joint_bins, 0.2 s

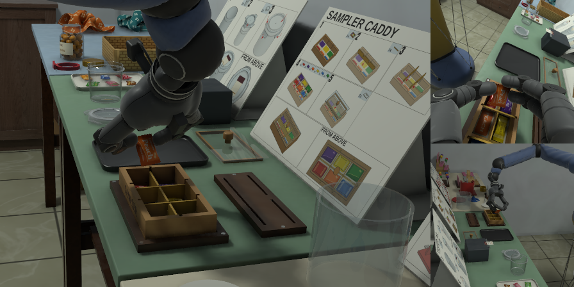R joints 96 57 -105 111 -49 39 115, 646 -156 98, -27 71 -65, 81 53 24, 13, tips 0 -21 159, 15 7 159, -15 21 160. Torso joints 599. Camera 734 -1021 390, 2 95 -32, 100 -1 6

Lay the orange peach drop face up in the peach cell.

116 136 132 111 135 157 144 0 128 128 128 128 128 128 128 128 128 128
